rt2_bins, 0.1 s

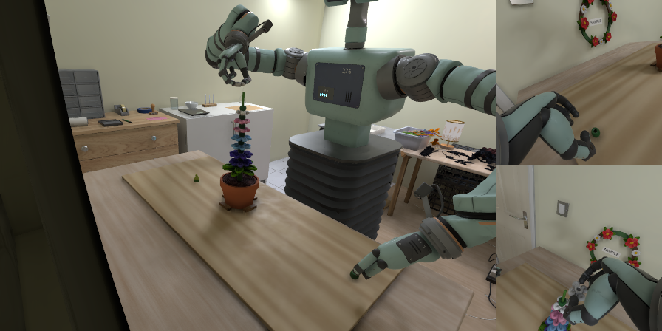R 509 16 1142, -7 50 -87, 99 14 0, 15, tips 14 20 91, 15 57 92, 5 38 53. L 490 397 868, -7 -50 -86, -99 14 0, 17, tips 14 -19 90, 14 -60 91, 5 -37 62. Camera 901 557 1207, -58 -72 -37, -79 61 5

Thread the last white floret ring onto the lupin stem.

0 127 133 128 128 128 128 255 128 128 128 128 128 128 128 128 128 128 124 121 129 128 129 203 128 128 128 128 128 128 128 128 128
